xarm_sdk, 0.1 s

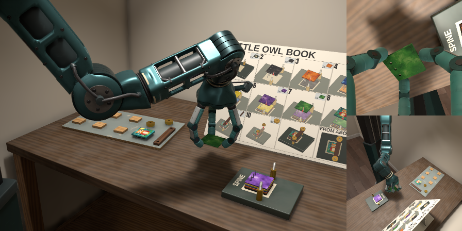R 336 -384 938, 1 1 -100, -99 -10 -1, 54, tips 0 -36 152, 29 17 152, -32 18 152. Base. Camera -461 -374 1330, 92 10 -39, 12 -99 2
arm.set_servo_cartesian([336.3, -383.9, 938.4, -179.3, 0.7, -84.2])
arm.set_gripper_position(310)
arm.move_thumb(0.0, -36.0, 152.4)
arm.move_index(28.7, 16.6, 152.2)
arm.move_middle(-31.7, 18.3, 152.4)
base.move(0.0, 0.0, 0.0)

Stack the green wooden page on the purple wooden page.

arm.set_servo_cartesian([300.3, -430.3, 939.0, -179.3, 1.4, -85.1])
arm.set_gripper_position(221)
arm.move_thumb(0.0, -29.6, 150.7)
arm.move_index(27.3, 15.3, 151.7)
arm.move_middle(-25.7, 11.3, 150.4)
base.move(-0.1, 0.0, 0.0)
